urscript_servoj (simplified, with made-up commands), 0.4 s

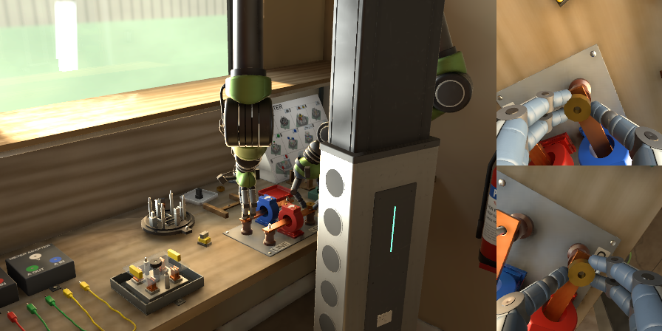R joints -36 -29 99 14 -35 158, 248 -81 72, -4 -4 -100, -65 -75 5, 19, tips 0 -18 145, 12 19 146, -12 17 146. L joints -29 -27 98 -15 -36 -156, 292 120 71, -5 2 -100, 96 -26 -5, 19, tips 0 19 144, 12 -17 146, -12 -18 146. Torso joints 834. Base. Camera -910 766 702, 83 -45 -33, -48 -88 -1
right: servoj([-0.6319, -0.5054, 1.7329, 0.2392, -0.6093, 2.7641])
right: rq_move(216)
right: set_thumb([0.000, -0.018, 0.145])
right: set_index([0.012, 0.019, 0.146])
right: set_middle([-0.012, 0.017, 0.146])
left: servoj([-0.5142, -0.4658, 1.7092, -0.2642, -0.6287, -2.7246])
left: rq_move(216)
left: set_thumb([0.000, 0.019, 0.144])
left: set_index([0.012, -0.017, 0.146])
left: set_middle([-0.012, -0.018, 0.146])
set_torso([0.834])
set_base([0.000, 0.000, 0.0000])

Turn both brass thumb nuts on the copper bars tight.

right: servoj([-0.5146, -0.4857, 1.7240, 0.5727, -0.8092, 2.1203])
right: rq_move(202)
right: set_thumb([0.000, -0.023, 0.146])
right: set_index([0.012, 0.023, 0.147])
right: set_middle([-0.012, 0.021, 0.147])
left: servoj([-0.6144, -0.4428, 1.7000, -0.5703, -0.8309, -2.1222])
left: rq_move(202)
left: set_thumb([0.000, 0.023, 0.145])
left: set_index([0.012, -0.021, 0.146])
left: set_middle([-0.012, -0.022, 0.147])
set_base([0.000, 0.000, 0.0001])
